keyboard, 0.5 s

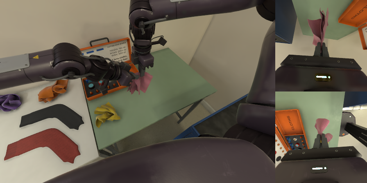R 20 370 373, 0 100 -1, 45 -1 -89, 5. L -8 369 352, 60 65 46, -60 0 80, 4. Base. Head -16 54. Camera 640, 0 82 58, 100 0 0

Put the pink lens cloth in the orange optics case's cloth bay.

R> a4 f3 s2 k5 j11 L> a3 r3 w2 k6 e2 j10 x4
